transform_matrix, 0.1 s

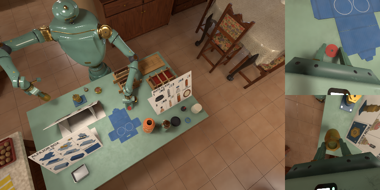R 514 -305 283, -1 0 -100, 57 82 -1, 42. L 589 382 18, 59 0 -81, 1 -100 1, 41. Base. Camera 1009 459 1303, -39 4 -92, 7 100 2
right matrix: -0.824 0.567 -0.015 0.514 0.567 0.824 0.001 -0.305 0.012 -0.008 -1.000 0.283; gripper: 0.042
left matrix: 0.807 0.011 0.591 0.589 0.016 -1.000 -0.002 0.382 0.591 0.011 -0.807 0.018; gripper: 0.041
base: 0.000 0.000 0.000

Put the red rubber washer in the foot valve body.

right matrix: -0.824 0.567 -0.014 0.514 0.567 0.824 0.001 -0.304 0.012 -0.008 -1.000 0.285; gripper: 0.032
left matrix: 0.807 0.011 0.590 0.589 0.016 -1.000 -0.002 0.383 0.590 0.011 -0.807 0.030; gripper: 0.035
